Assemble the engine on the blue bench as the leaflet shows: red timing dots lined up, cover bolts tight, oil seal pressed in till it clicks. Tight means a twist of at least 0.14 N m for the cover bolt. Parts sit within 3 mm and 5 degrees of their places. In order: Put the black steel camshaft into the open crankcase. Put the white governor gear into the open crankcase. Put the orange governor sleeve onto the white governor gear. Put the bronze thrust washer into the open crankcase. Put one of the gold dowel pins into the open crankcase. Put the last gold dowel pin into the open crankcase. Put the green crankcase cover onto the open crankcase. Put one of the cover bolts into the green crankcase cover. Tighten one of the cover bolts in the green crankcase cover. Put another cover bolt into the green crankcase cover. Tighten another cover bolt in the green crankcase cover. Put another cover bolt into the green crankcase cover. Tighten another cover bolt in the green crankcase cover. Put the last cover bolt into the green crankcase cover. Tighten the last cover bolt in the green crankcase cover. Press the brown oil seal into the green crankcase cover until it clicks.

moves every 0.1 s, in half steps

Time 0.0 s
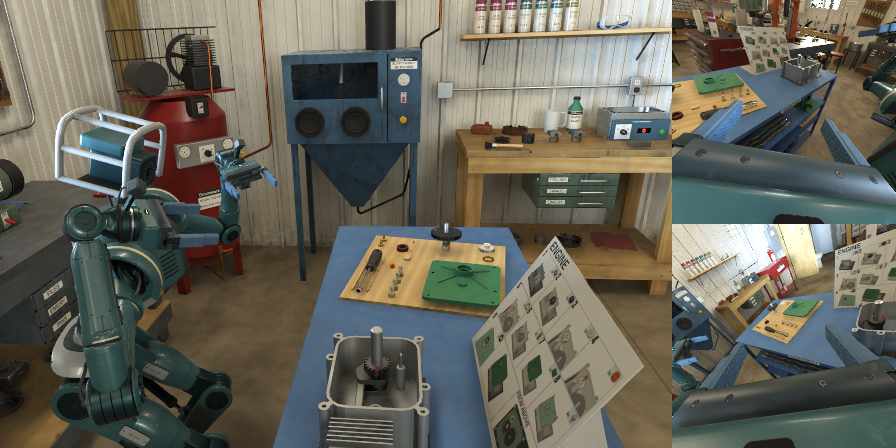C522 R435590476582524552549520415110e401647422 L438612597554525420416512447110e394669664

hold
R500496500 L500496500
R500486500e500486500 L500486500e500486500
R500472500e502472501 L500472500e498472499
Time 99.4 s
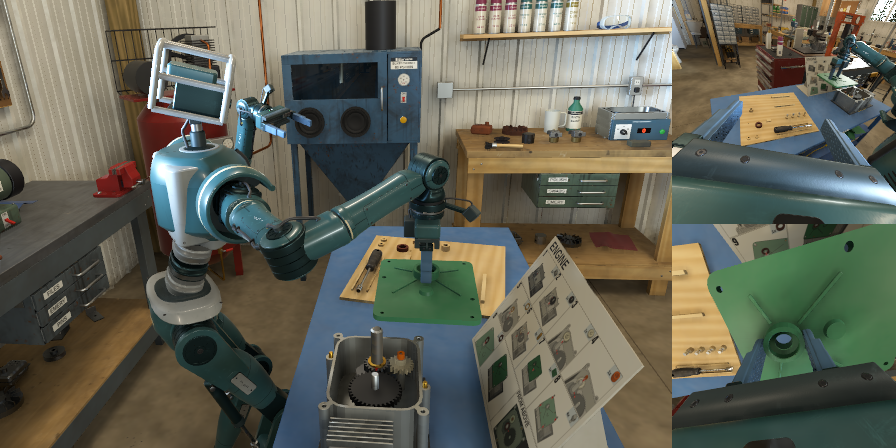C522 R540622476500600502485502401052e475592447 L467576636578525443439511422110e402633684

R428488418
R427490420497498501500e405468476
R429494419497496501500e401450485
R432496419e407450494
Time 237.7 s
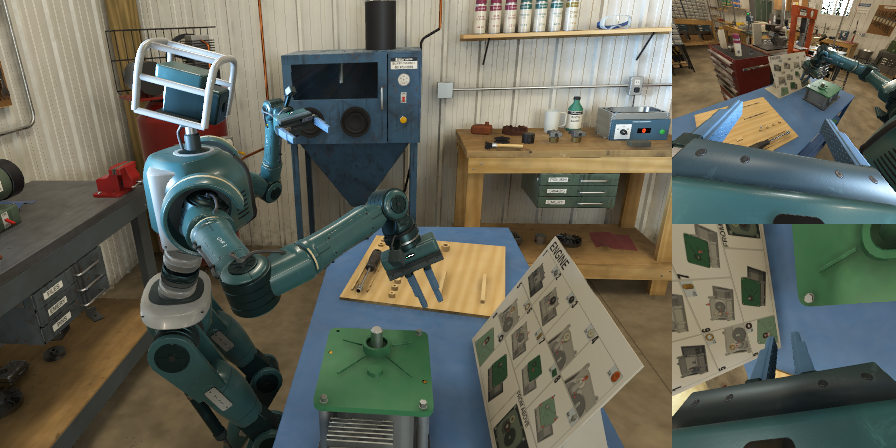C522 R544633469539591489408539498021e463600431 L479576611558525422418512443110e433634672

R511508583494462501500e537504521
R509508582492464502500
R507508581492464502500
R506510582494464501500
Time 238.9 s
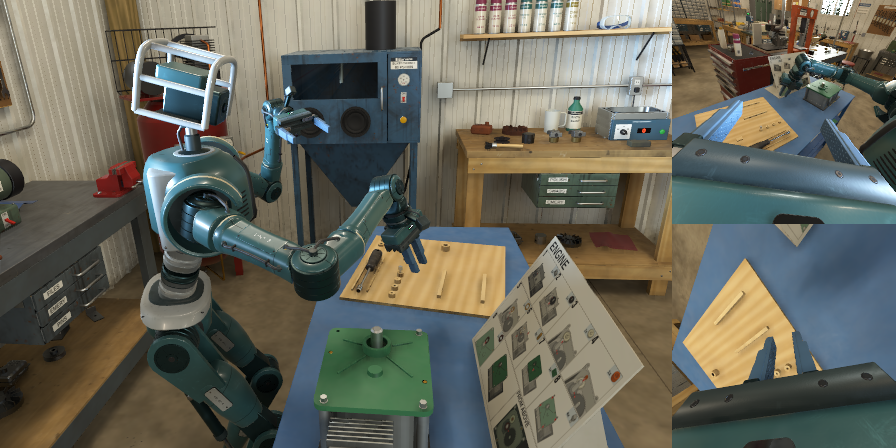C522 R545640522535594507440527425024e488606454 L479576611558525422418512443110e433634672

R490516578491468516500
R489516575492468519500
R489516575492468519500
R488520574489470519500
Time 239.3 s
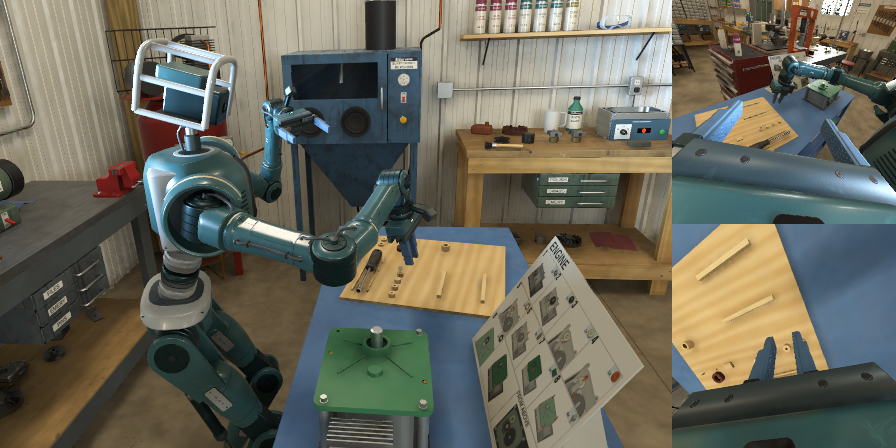C522 R542643538520598507457515411024e496607468 L479576611558525422418512443110e433634672

R486520576489470519500
R488522577492470519500
R489526580492470519500
R491534586491472516500
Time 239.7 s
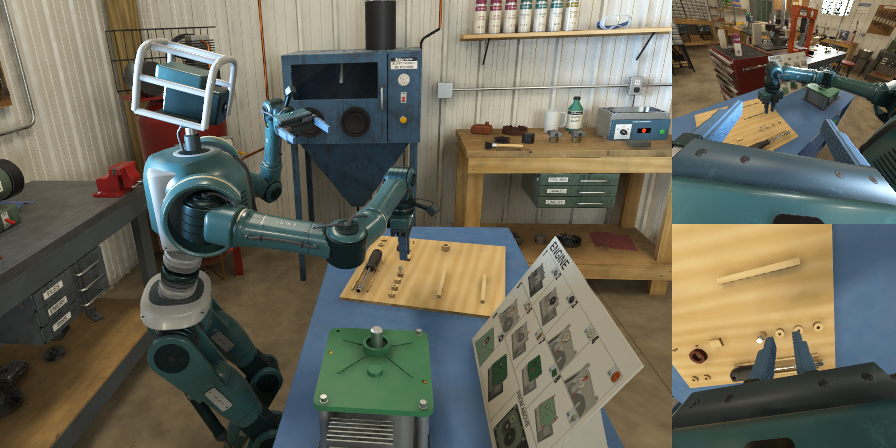C522 R540649555504600502476503403024e502607486 L479576611558525422418512443110e433634672

R492540592493476510500
R496546573497484505500
R499548543
R502534518
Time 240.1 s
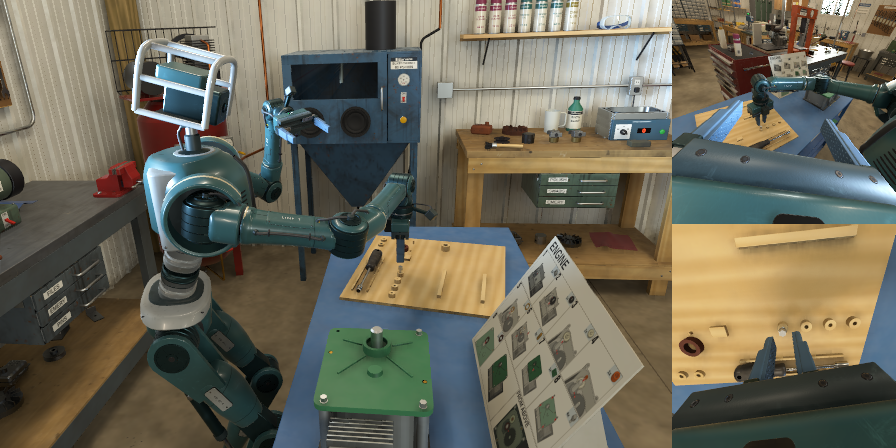C522 R539658568500600500486500401024e503609502 L479576611558525422418512443110e433634672

R501516506
hold
hold
hold
R500504500500506500500
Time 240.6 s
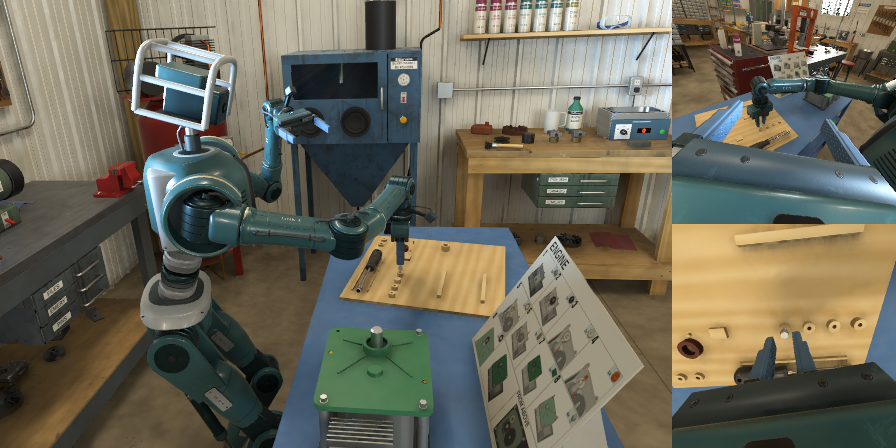C522 R539659569501600500486500401024e502610503 L479576611558525422418512443110e433634672

R500508500500512500500
R500514500500516500500
R500518500500518500500
R500520500500514500500
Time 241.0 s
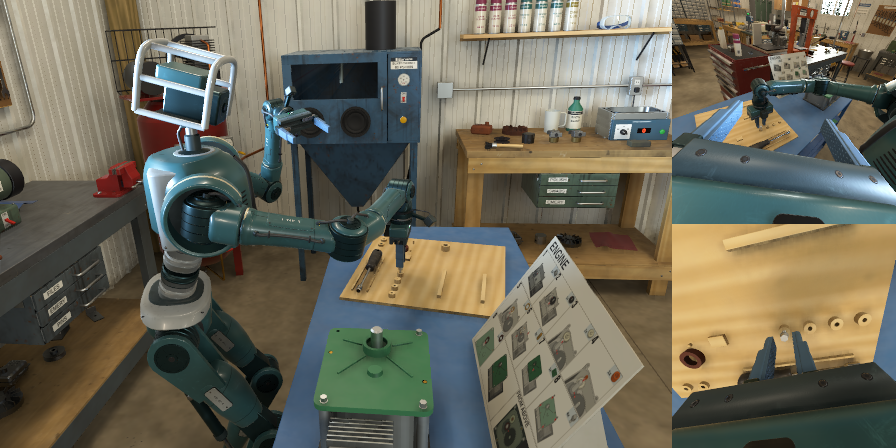C522 R539662569501600500475500403024e502612503 L479576611558525422418512443110e433634672

R500520500
R500512500500502500500
hold
R500500500
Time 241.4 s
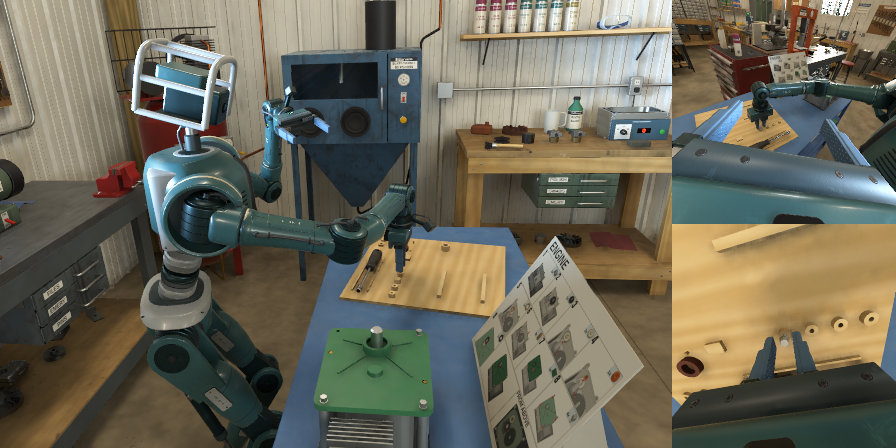C522 R539664569501600500472500404024e502613503 L479576611558525422418512443110e433634672

R500500500500500500476
hold
hold
hold
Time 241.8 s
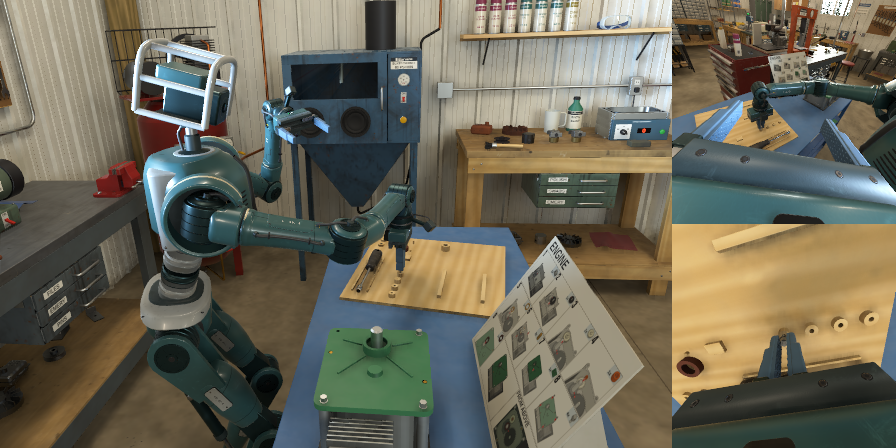C522 R539665569501600500472500404009e502613503 L479576611558525422418512443110e433634672

hold
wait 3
R500488500
R500472500
R498454499
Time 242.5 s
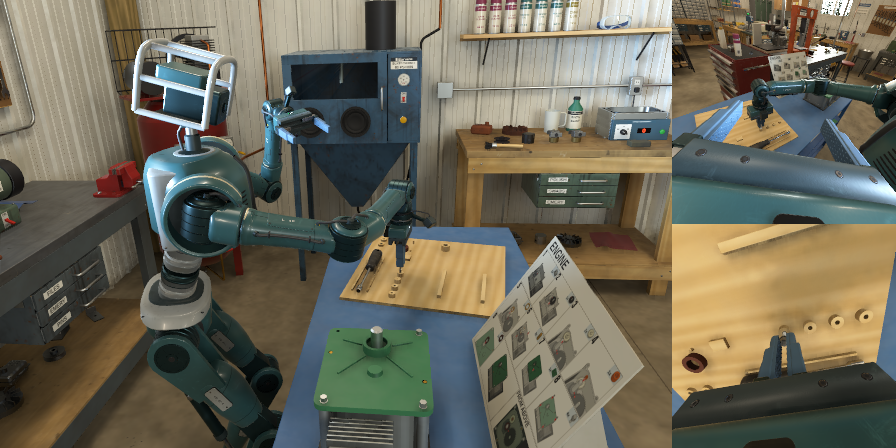C522 R539661569501600500472500404009e502612503 L479576611558525422418512443110e433634672

R499444497500496500500
R502434487499484497500
R504430476499472494500
R511438464498466492500
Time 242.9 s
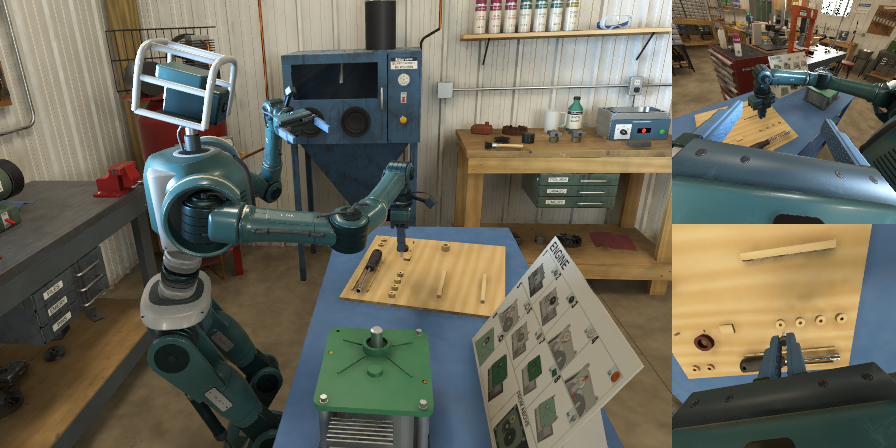C522 R540647565504600500486500401009e503605500 L479576611558525422418512443110e433634672

R516452455497466493500
R519462452497464493500
R515468450496464492500
R509476448496464492500
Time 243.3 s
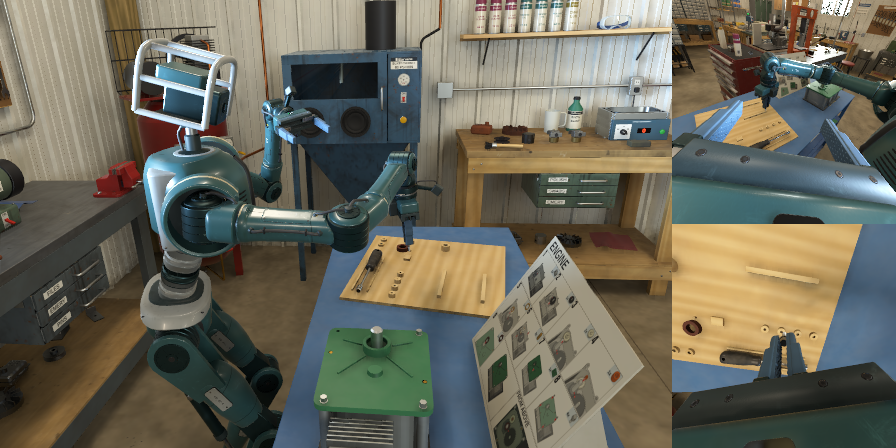C522 R543639555510600499512498401009e503601491 L479576611558525422418512443110e433634672

R503480446496466492500
R493484447496466492500
R486486449495464494500
R480490452493464493500
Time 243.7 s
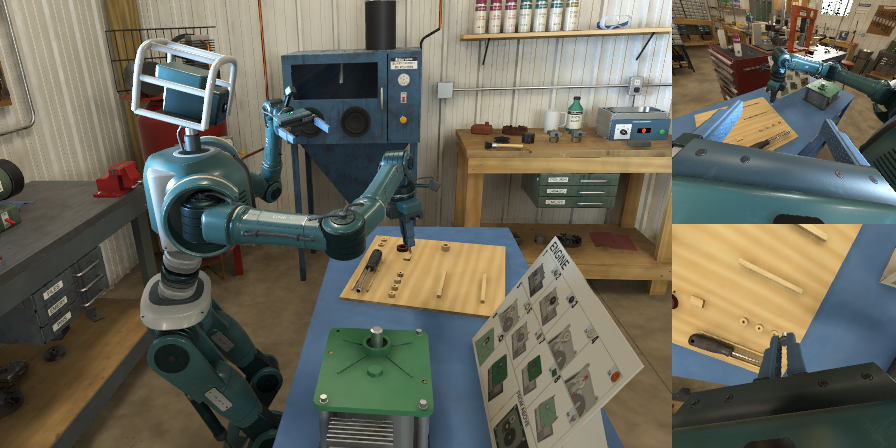C522 R542635543515599499538494408009e501599480 L479576611558525422418512443110e433634672

R479492454493466493500
R476494454493466493500
R473494455493466493500
R473494455492466494500
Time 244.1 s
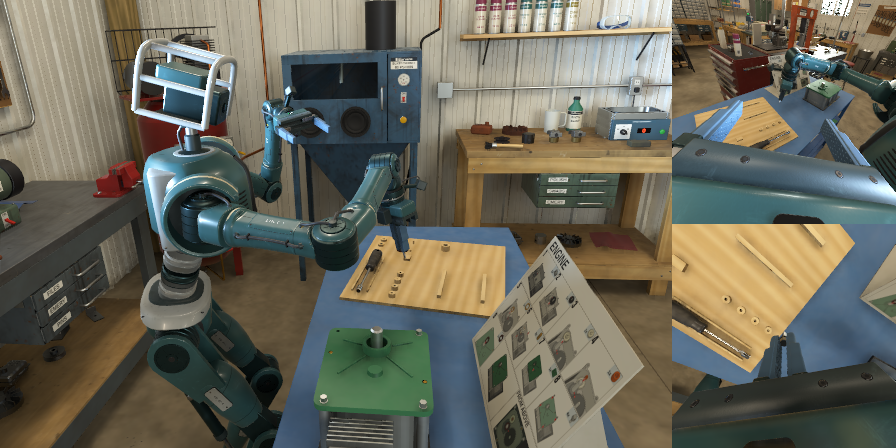C522 R536634533522598499560486421009e497599468 L479576611558525422418512443110e433634672

R472494456490466493500
R472494456490464493500
R472494456490466493500
R471494453490466493500
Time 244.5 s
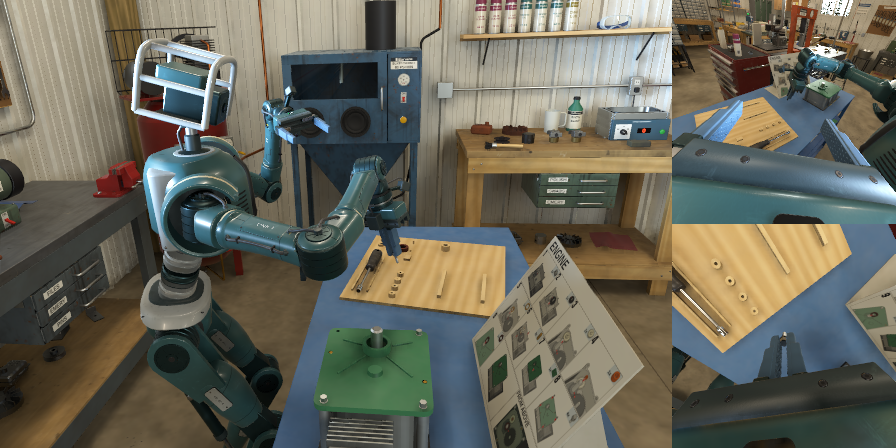C522 R530633524527596498577478440009e491598457 L479576611558525422418512443110e433634672

R470496452490466493500
R471496451489466495500
R470496448487466494500
R470496445487466494500
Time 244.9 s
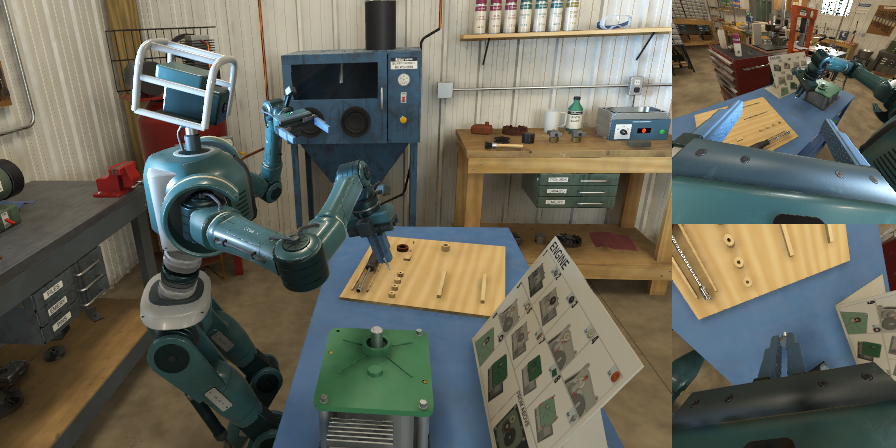C522 R524632513532595498588469464009e483597446 L479576611558525422418511443110e433634672

R472496442487468494500
R473496437487468494500
R474496436487470494500
R478496441492480494500
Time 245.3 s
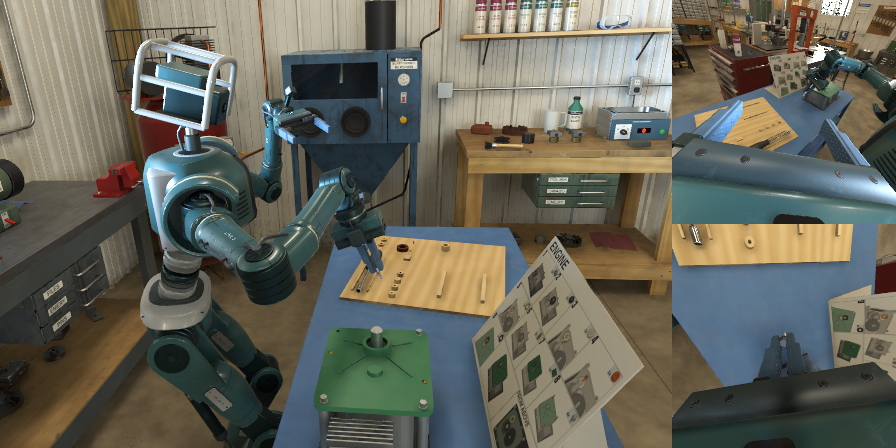C522 R518631500537593498592463487009e469597435 L479576611558525422418512443110e433634672

R481496453
R491498474
R498500492
hold
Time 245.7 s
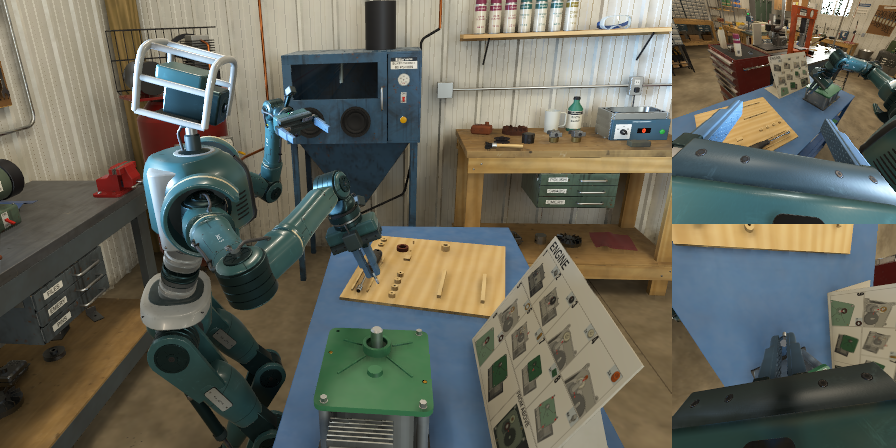C522 R516630495538593498592462489009e462596430 L479576611558525422418511443110e433634672

R500500500
B500501501
B502505509
B505513524
B507521540
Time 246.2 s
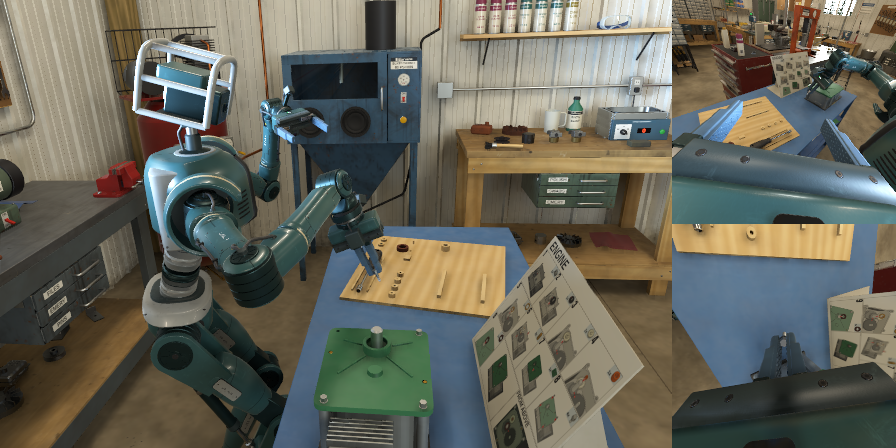C522 R518631500538593500592462491009e466596435 L478576615560525424420512441110e430634675

B509526549
B509527550
B508524545
B506518533
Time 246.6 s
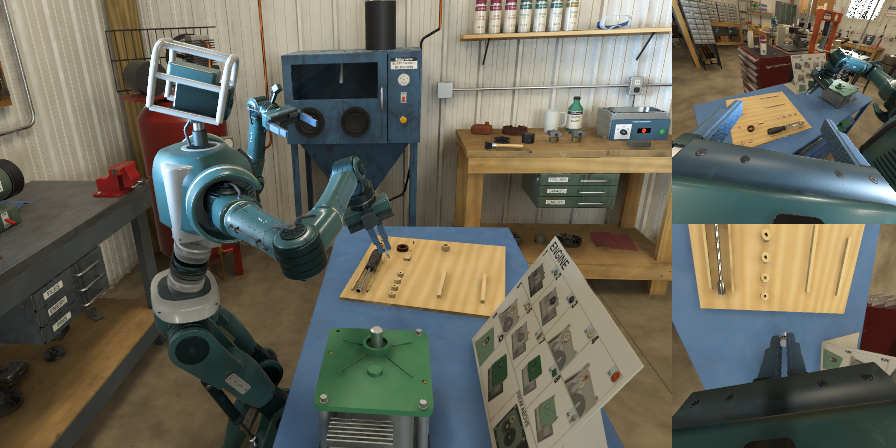C522 R526631530537593505593462505009e483596457 L469576638570525433429511430110e413634690

B503509516
hold
hold
hold
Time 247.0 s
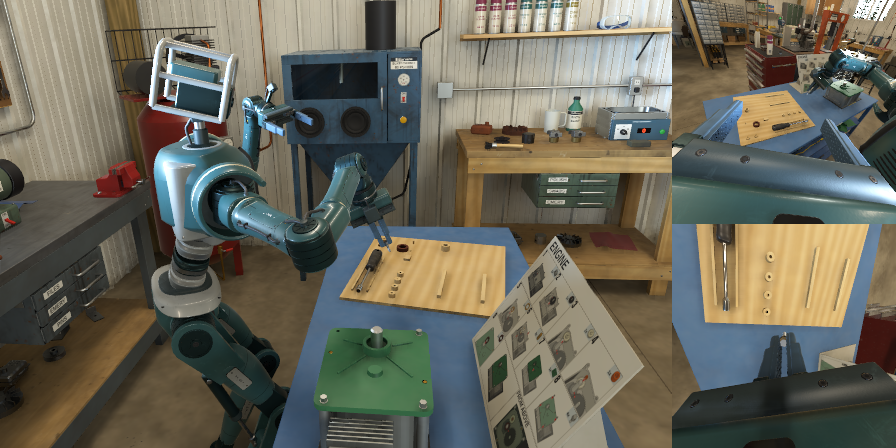C522 R527630535537593506592462507009e486596461 L467576641572525435431512428110e409634692

hold
hold
hold
R491496474497496501500
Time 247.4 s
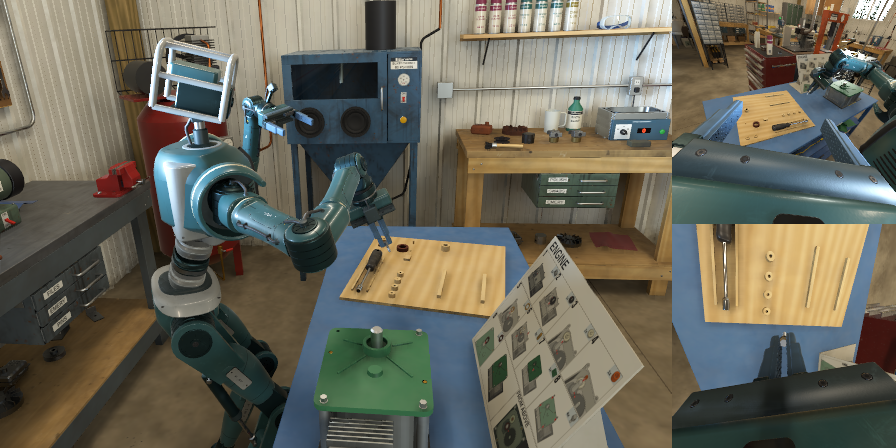C522 R527630535537593506592462507009e486596461 L467576641572525435431512428110e409634692

R483492447493488503500
R479488422491480503500
R481488404486474503500
R491490401481470499500
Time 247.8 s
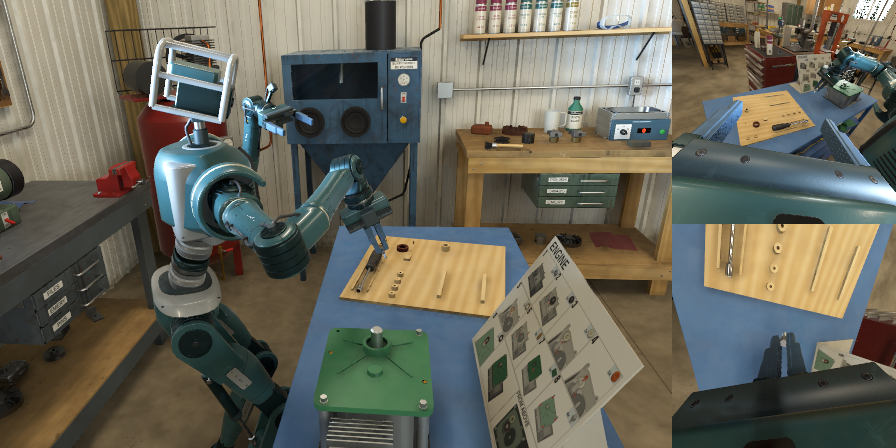C522 R523628520535593505591465522009e471594452 L467576641572525435431512428110e409634692

R503494405480470498500
R511496410478470500500
R514496413478470500500
R513496414477470501500e456500489
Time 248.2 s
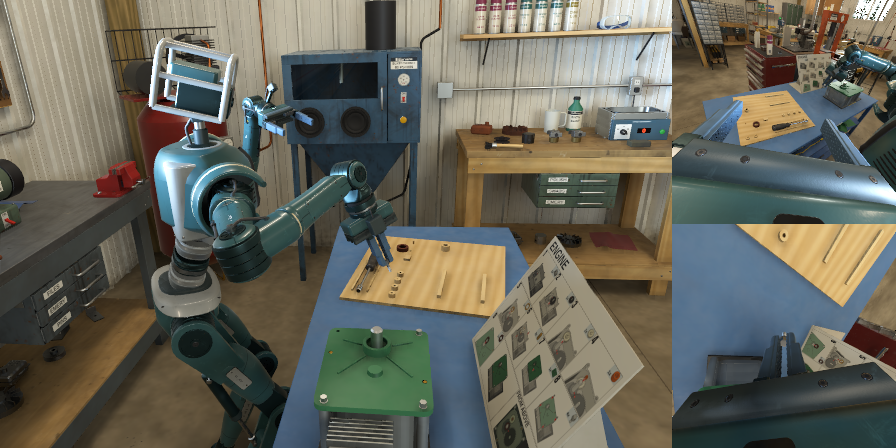C522 R524627500535594499583469547009e455592447 L467576641572525435431512428110e409634692

R510496415476470503500e462504491
R504498417478470504500
R494502418478470507500
R476504425479472510500
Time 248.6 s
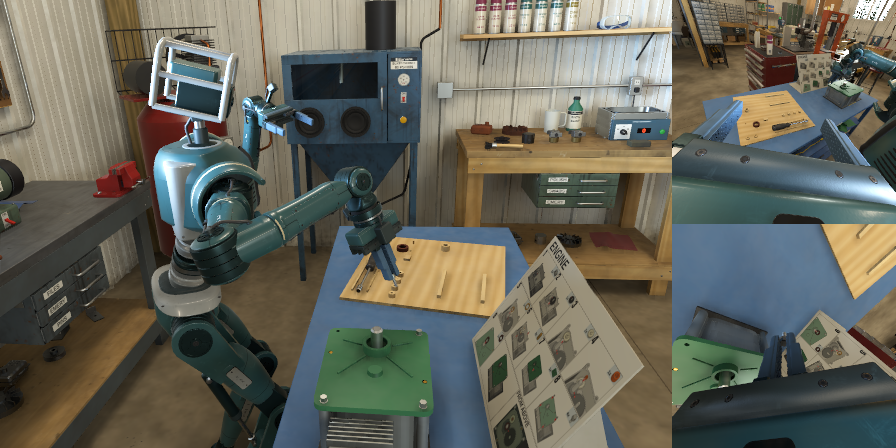C522 R525627482533594492570481568009e446592445 L467576641572525435431512428110e409634692

R460504431483472515500
R448504445490474522500
R440506456497476525500
R438508467503476527500e464498502
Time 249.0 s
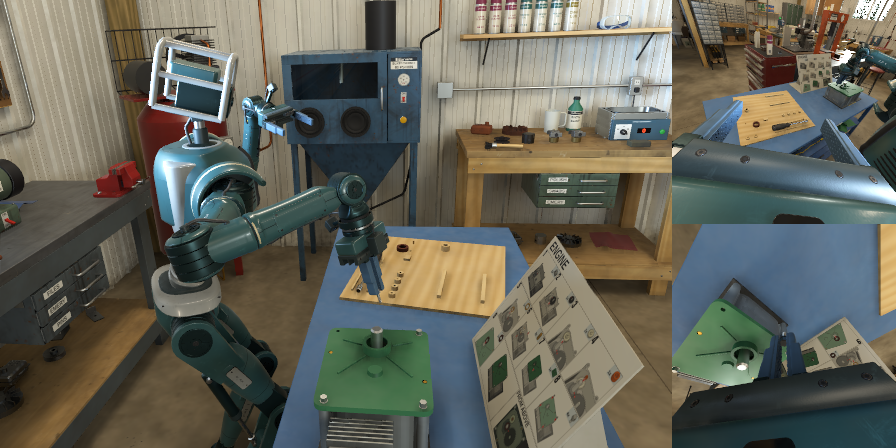C522 R515628470522597490557495582009e436591444 L467576641572525435431512428110e409634692

R434510472507478529500e463502501
R430512471509478528500e462504503
R430518468512478525500
R447528471509486516500
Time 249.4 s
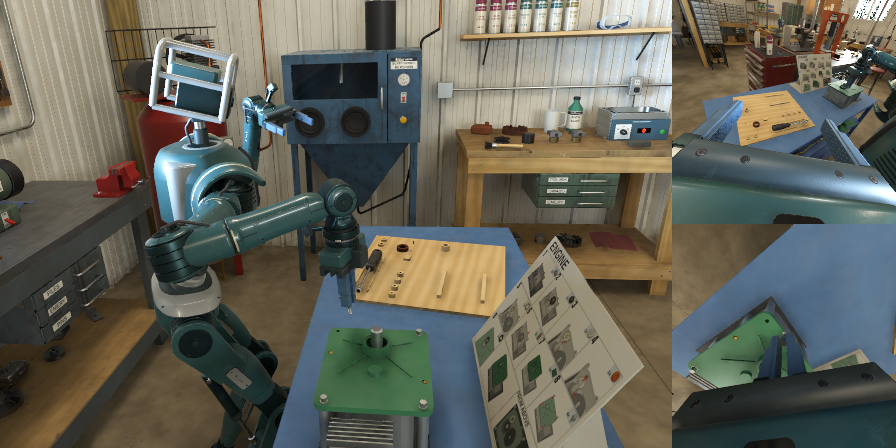C522 R500631464503600499543499590009e427591445 L467576642572525435431512428110e409634692

R470534477
R487524486499500502500
R496510495
hold
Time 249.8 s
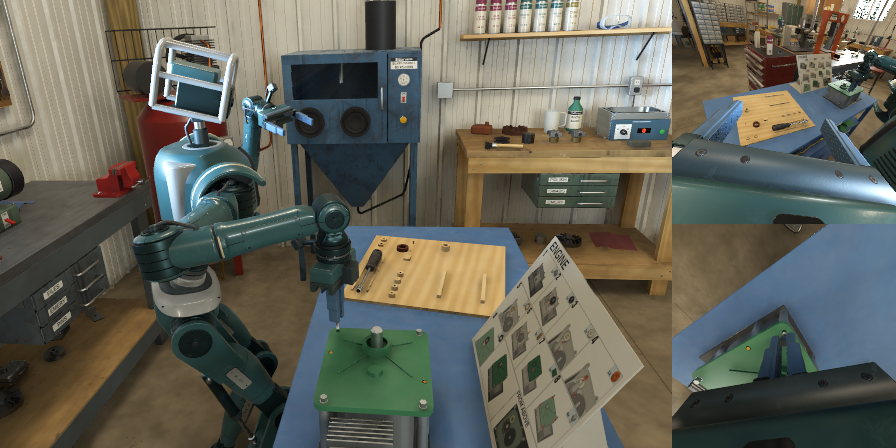C522 R496636460500600501541499591009e422591446 L467576641572525435431512428110e409634692

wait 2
R500502500
R500506500
R500510500
R500510500
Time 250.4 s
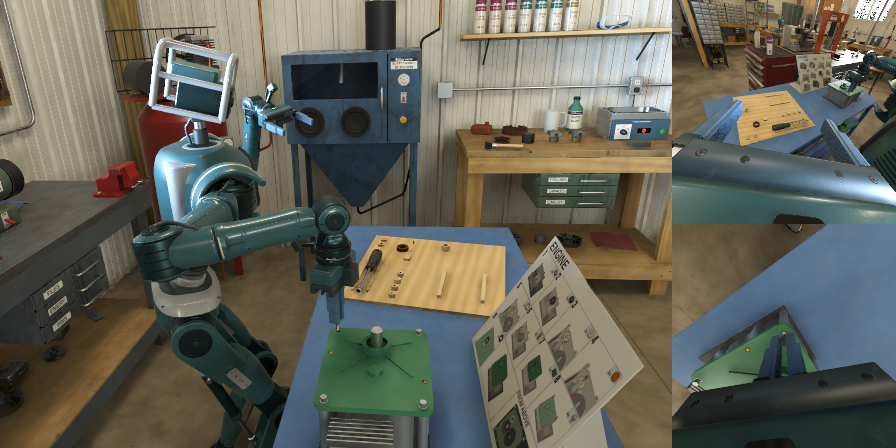C522 R496637460500600500541499591009e422591446 L467576641572525435431512428110e409634692

R500510500
R500510500
R500510500
R500510500
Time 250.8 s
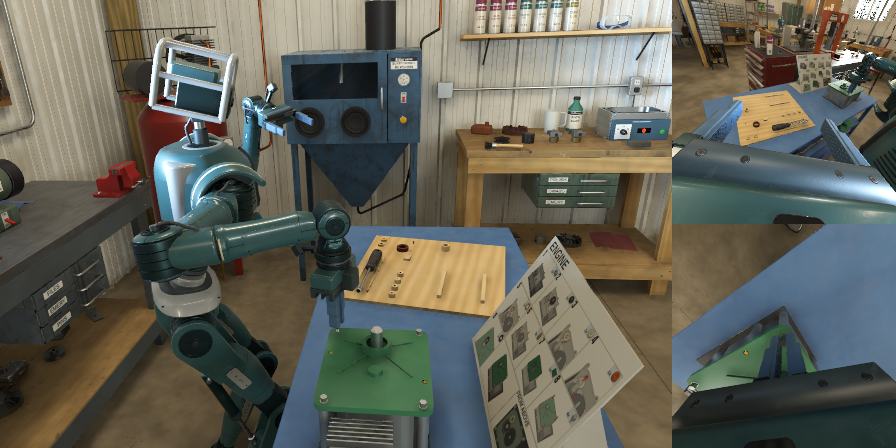C522 R496639460500600501541499591009e422591446 L467576641572525435431512428110e409634692

R500510500
R500510500
R500510500
R500510500
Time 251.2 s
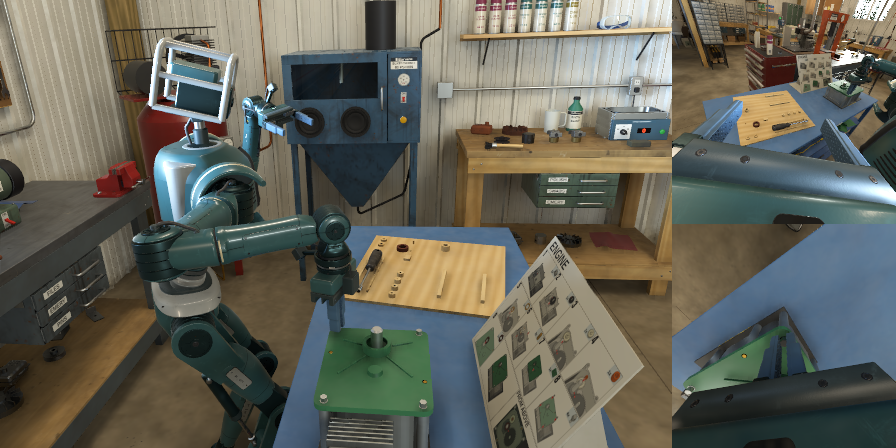C522 R496641460501600500541499591009e422591446 L467576641572525435431512428110e409634692

hold
R500500500
hold
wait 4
R500500500500514500500
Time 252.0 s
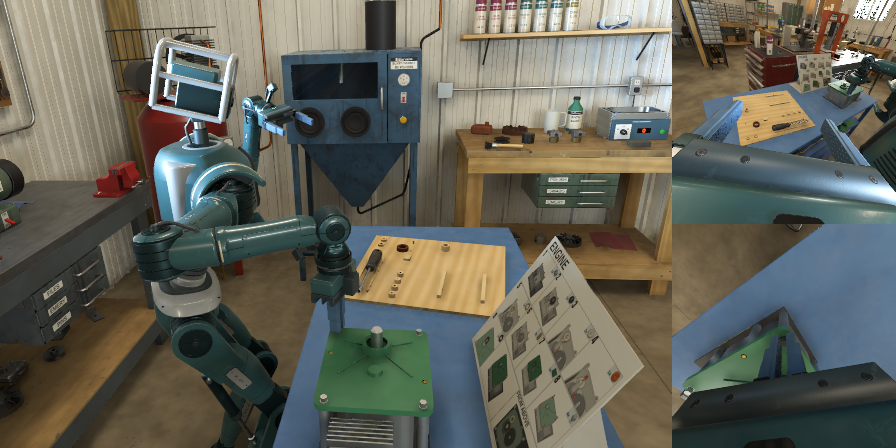C522 R496641460501600500541499591009e422591446 L467576641572525435431512428110e409634692

R500500500500534500500
R500500500502566501500
R500500500502594501500e500494500
R500500500503608499500
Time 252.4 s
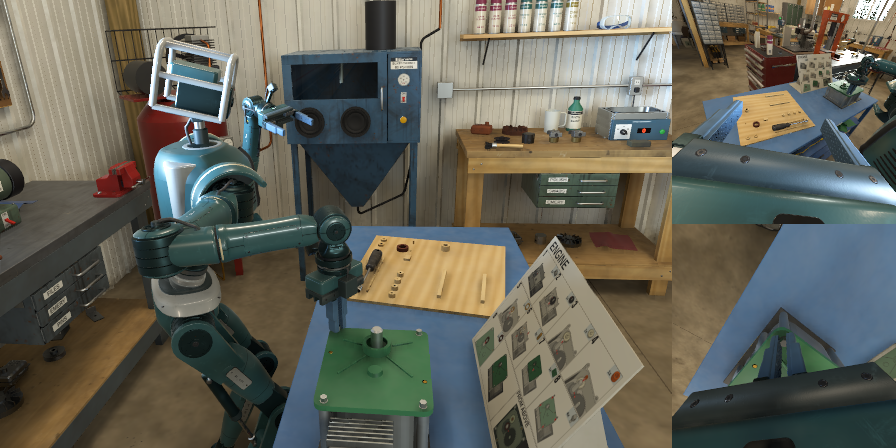C522 R496641460500600500577500564009e422590446 L467576641572525435431512428110e409634692

R500500500503612499500e497496501
R500500500503612499500
R500500500502612501500e500494500
R498500499502612501500
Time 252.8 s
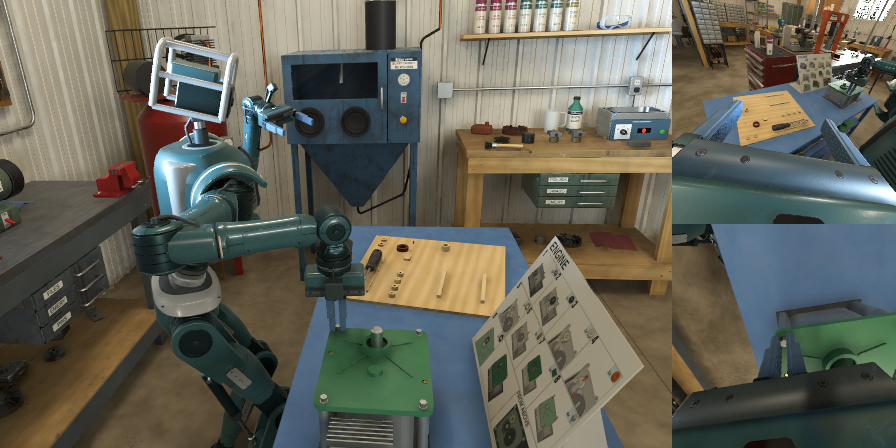C522 R496641460500600500599500487009e422588446 L467576642572525435431512428110e409634692

R498500499502612501500e497496501
R497500501502610501500
R497500501502610501500
R497500501502612501500e497494501
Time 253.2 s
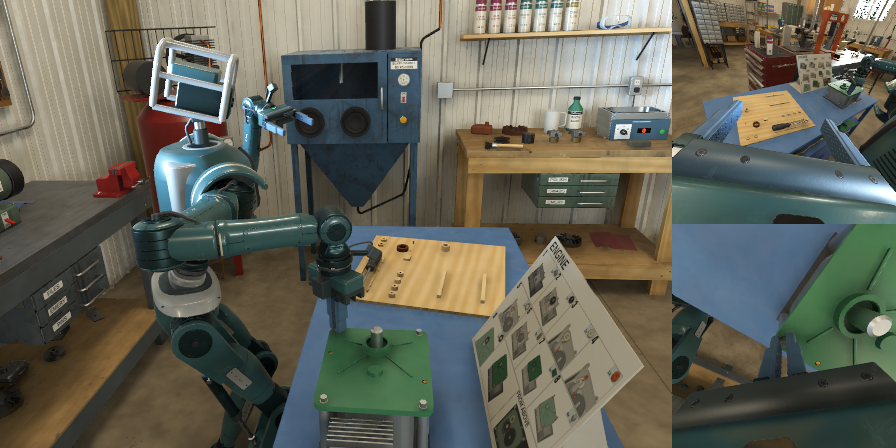C522 R496641460500600501558500419009e422586446 L467576641572525435431512428110e409634692

R497500501502612501500
R497500501502610501500
R497500501502612501500e499490502
R497500501502612501500
